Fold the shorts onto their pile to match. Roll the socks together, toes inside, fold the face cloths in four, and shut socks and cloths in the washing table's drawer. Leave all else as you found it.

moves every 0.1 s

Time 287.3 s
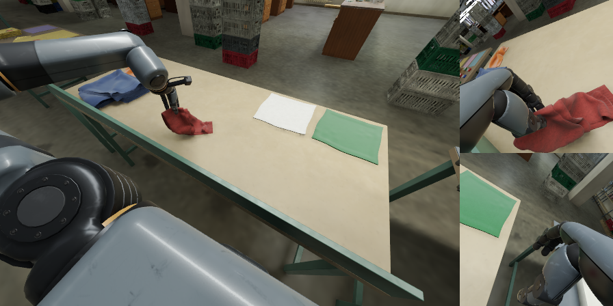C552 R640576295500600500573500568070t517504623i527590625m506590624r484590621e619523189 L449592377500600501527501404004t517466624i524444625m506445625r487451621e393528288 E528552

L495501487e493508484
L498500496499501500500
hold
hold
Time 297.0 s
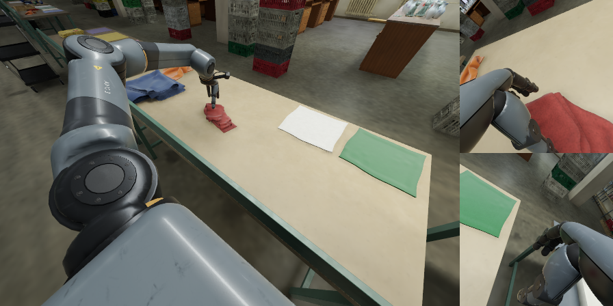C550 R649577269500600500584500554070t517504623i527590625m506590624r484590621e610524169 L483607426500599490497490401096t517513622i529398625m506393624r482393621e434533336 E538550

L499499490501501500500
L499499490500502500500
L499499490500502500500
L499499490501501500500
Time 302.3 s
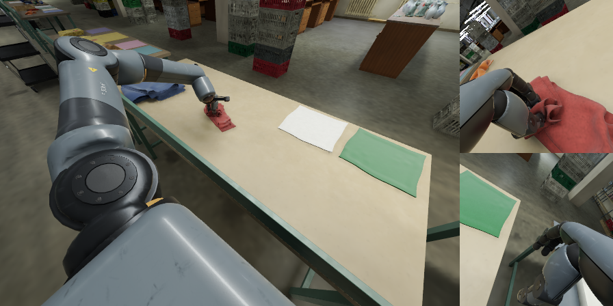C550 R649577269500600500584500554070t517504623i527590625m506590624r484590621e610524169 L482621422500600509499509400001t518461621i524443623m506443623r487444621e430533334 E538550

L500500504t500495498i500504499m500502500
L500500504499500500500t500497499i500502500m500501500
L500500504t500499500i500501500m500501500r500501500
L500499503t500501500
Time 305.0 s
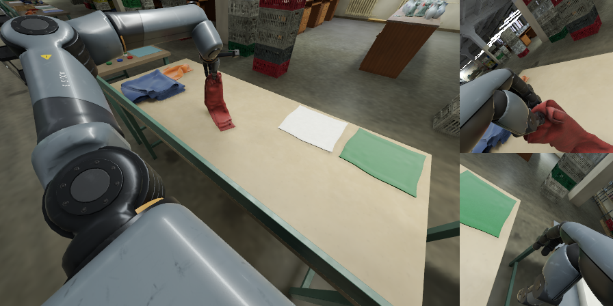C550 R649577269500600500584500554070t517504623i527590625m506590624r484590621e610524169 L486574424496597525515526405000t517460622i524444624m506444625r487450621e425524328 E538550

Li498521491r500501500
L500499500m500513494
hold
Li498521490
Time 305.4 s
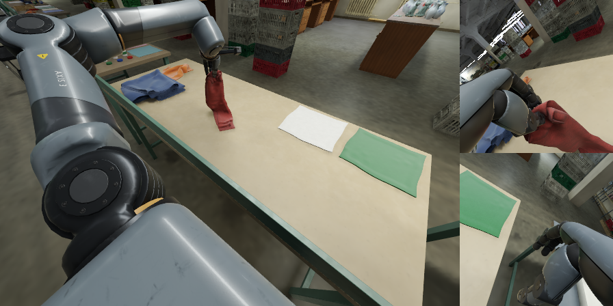C550 R649577269500600500584500554070t517504623i527590625m506590624r484590621e610524169 L486572423495596526516526405000t517461623i524444625m506445625r487451621e425524327 E538550

Lt505467483
L501500499
hold
L501500500
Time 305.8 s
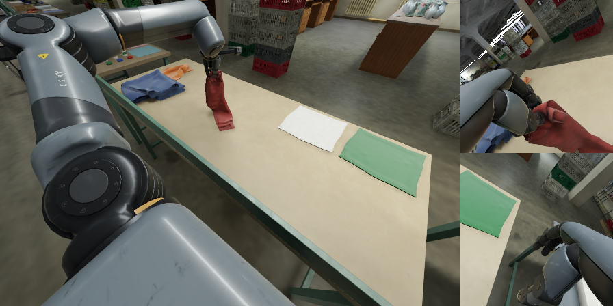C550 R649577269500600500584500554070t517504623i527590625m506590624r484590621e610524169 L486572423495596526516526405000t517461623i524444625m506445625r487451621e425524327 E538550

hold
hold
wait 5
L500498499
L503488495500498500500
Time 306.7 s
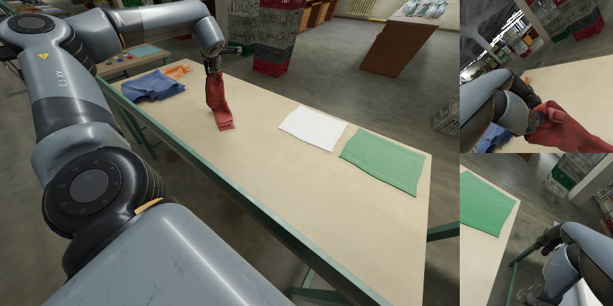C550 R649577269500600500584500554070t517504623i527590625m506590624r484590621e610524169 L486572423495596526516526405000t517461623i524444625m506444625r487451621e425524327 E538550

L506478490501497500500
L508473486501497500500e501492497
L508471485501496500500
L510471484501496500500
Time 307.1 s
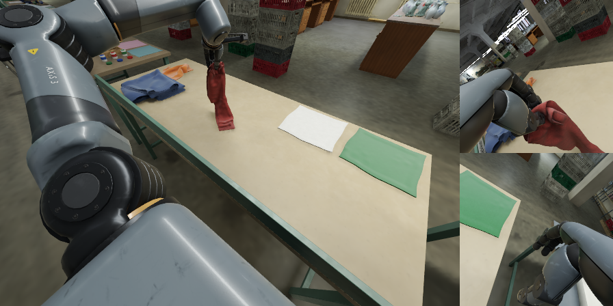C550 R649577269500600500584500554070t517504623i527590625m506590624r484590621e610524169 L489563419494596527520528406000t517461623i524444625m506444625r487451621e425521326 E538550

L511474482501496501500
L512477481502496501500
L513480479502495500500
L514484477501495500500
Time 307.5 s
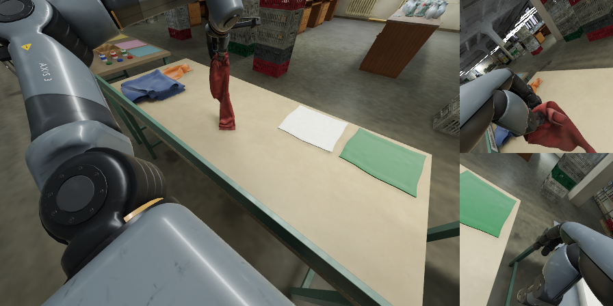C550 R649577269500600500584500554070t517504623i527590625m506590624r484590621e610524169 L494551409492595530527531409000t517461623i524444625m506444625r487451621e427519327 E538550

L515488475501496501500
L516491473501496501500
L517492471500496501500
L518493469500496500500
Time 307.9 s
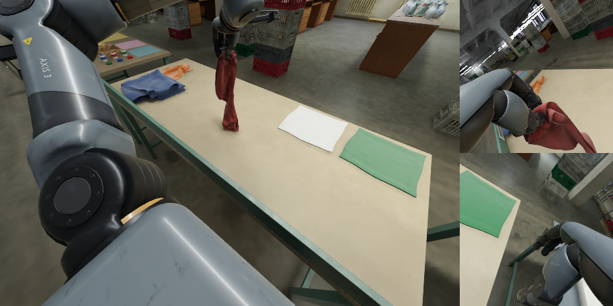C550 R649577269500600500584500554070t517504623i527590625m506590624r484590621e610524169 L500547399489595530532532411000t517461623i524444625m506444625r487451621e431516328 E538550

L520494467501496500500e514490503
L520495466501496501500e517488503
L521496466500496501500
L521498468500496500500
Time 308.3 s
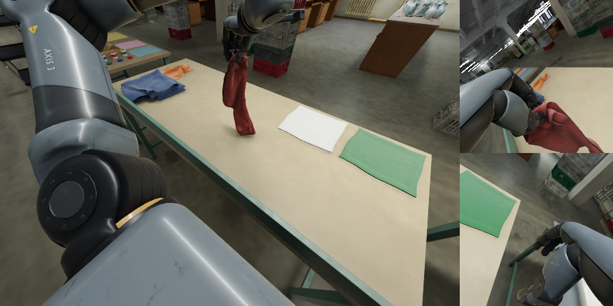C550 R649577269500600500584500554070t517504623i527590625m506590624r484590621e610524169 L510544383487594531538534414000t517461623i524444625m506444625r487451621e437512329 E538550

L521499469500496500500
L521500471500496500500e524489503
L521501472500497500500e524484499
L520501473500498501500e524481495
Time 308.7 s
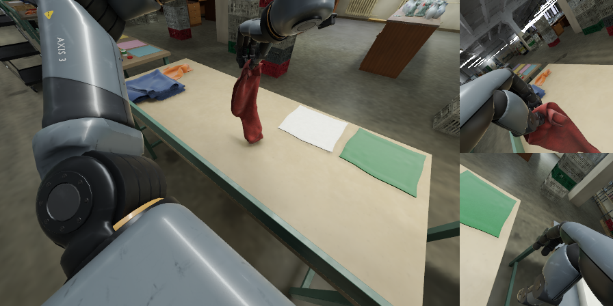C550 R649577269500600500584500554070t517504623i527590625m506590624r484590621e610524169 L519544370485594531542534416000t516461623i524444625m506444625r487451621e447507330 E538550

L520501474499498500500e524480493
L519502476499498500500e524481491
L518503477500498500500e524481490
L518504479500498500500e524484490
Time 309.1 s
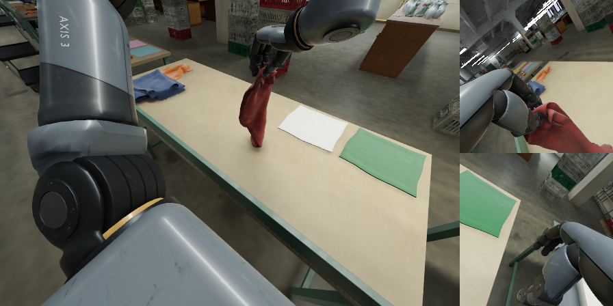C550 R649577269500600500584500554070t517504623i527590625m506590624r484590621e610524169 L527545359484594531545535418000t516461623i524444625m506444625r487451621e458499327 E538550

L516504481499498500500e522487491
L509503489e513493494
hold
L499500500
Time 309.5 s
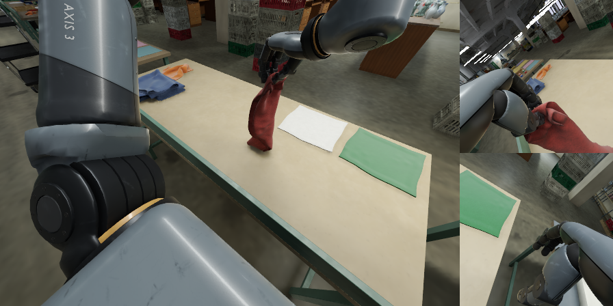C550 R649577270500600500584500554070t517504623i527590625m506590624r484590621e610524169 L531546354483594530546534418000t516461623i524444625m506444625r487451621e464495324 E538550

hold
L500499500
hold
E496499
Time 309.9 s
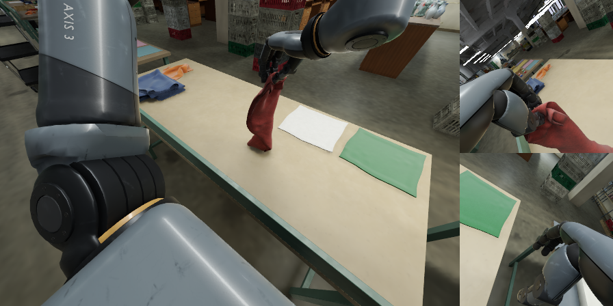C550 R649577269500600500584500554070t517504623i527590625m506590624r484590621e610524169 L531546354483594530546534418000t516461623i524444625m506444625r487451621e464495324 E538550

E478497
E456494
E443492
E452493
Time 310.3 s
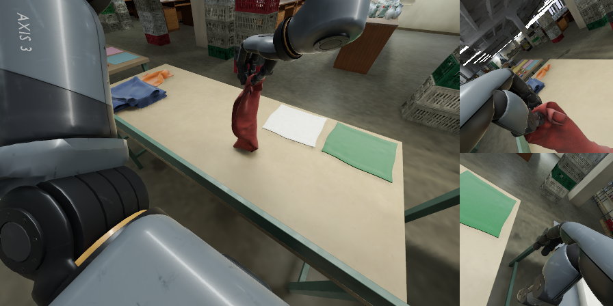C549 R642578290500600500576500565070t517504623i527590625m506590624r484590621e618524185 L513546356479594527558534426000t516461623i524444625m506444625r487451621e451495317 E530549

hold
hold
hold
hold
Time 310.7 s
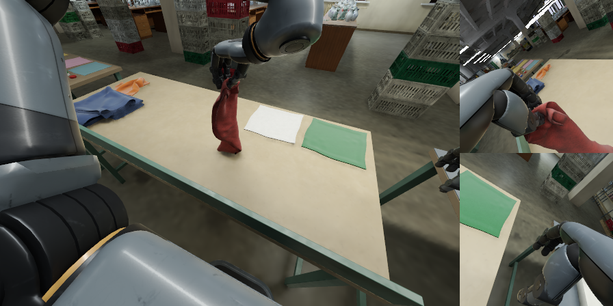C548 R635578303500600500569500573070t517504623i527590625m506590624r484590621e622525196 L501547357476594525565534432000t516461623i524444625m506444625r487451621e443496311 E524548

hold
hold
hold
hold
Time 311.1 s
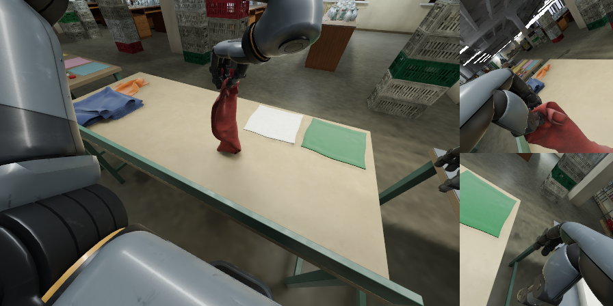C548 R635578303500600500569500573070t517504623i527590625m506590624r484590621e622525196 L501547357476594525565534432000t516461623i524444625m506444625r487451621e442496311 E524548

hold
hold
hold
hold
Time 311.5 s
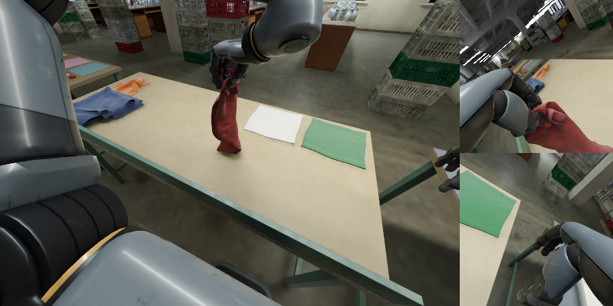C548 R635578303500600500569500573070t517504623i527590625m506590624r484590621e622525196 L501547357476594525565534432000t516461623i524444625m506444625r487451621e442496311 E524548

hold
hold
L497492501498502498500e492496494
L494485503496505496500e485493488
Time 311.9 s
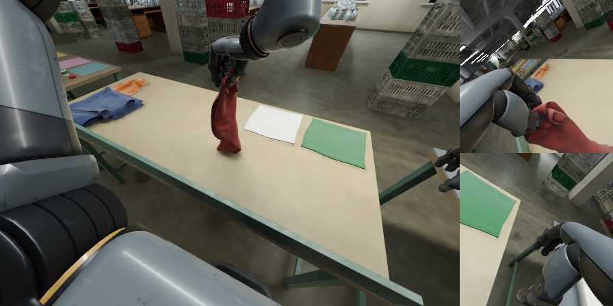C548 R635578303500600500569500573070t517504623i527590625m506590624r484590621e622525196 L500546357478595524564533431000t516461623i524444625m506444625r487451621e441495310 E524548

L493482503495506495500e482493486
L493482502494507495500e483495487
L494482503494507495500e483498490
L494483504495506495500
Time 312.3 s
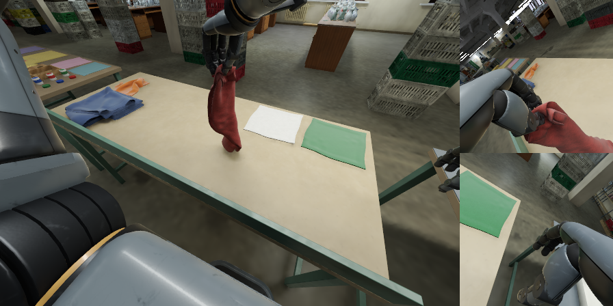C548 R635578303500600500569500573070t517504623i527590625m506590624r484590621e622525196 L498537358488598516558520421000t516461623i524444625m506444625r487451621e434493305 E524548

L496490502497503497500
L499496501499501499500
hold
hold
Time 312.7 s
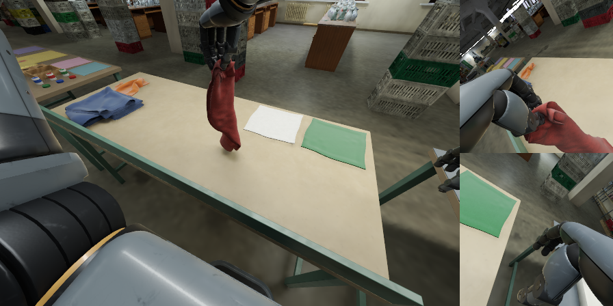C548 R635578303500600500569500573070t517504623i527590625m506590624r484590621e622525196 L497535359490598515557518420000t516461623i524444625m506444625r487451621e431494304 E524548

hold
hold
hold
hold
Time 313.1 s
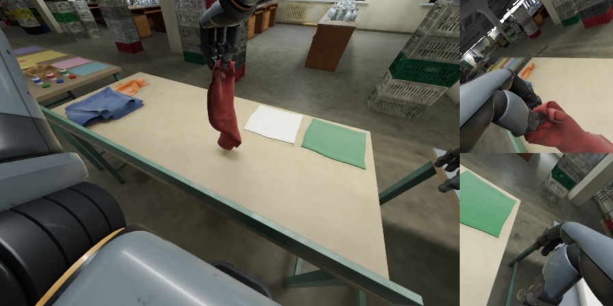C548 R635578303500600500569500573070t517504623i527590625m506590624r484590621e622525196 L497535359490598515557518420000t516461623i524444625m506444625r487451621e431494304 E524548

hold
hold
hold
hold
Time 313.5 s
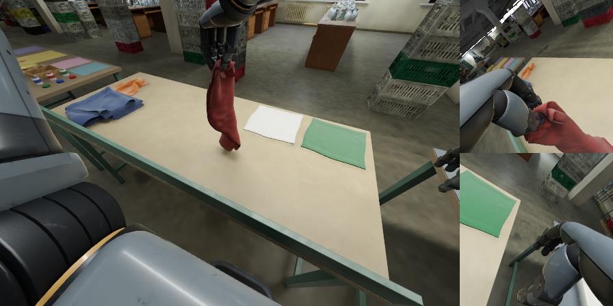C548 R635578303500600500569500573070t517504623i527590625m506590624r484590621e622525196 L497535359490598515557518420000t516461623i524444625m506444625r487451621e431494304 E524548

hold
hold
hold
hold
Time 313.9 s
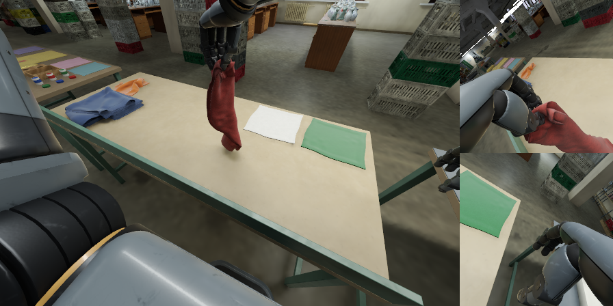C548 R635578303500600500569500573070t517504623i527590625m506590624r484590621e622525196 L497535359490598515557518420000t516461623i524444625m506444625r487451621e431494304 E524548

hold
hold
hold
hold
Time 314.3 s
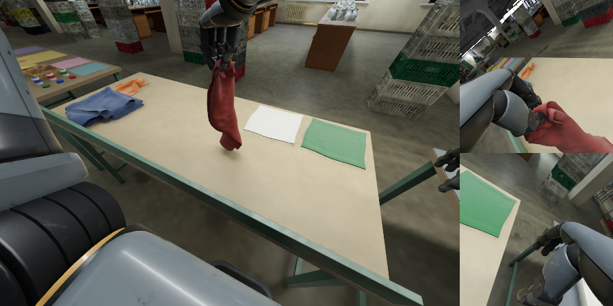C548 R635578303500600500569500573070t517504623i527590625m506590624r484590621e622525196 L497535359490598515557518420000t516461623i524444625m506444625r487451621e431494304 E524548

hold
hold
hold
hold
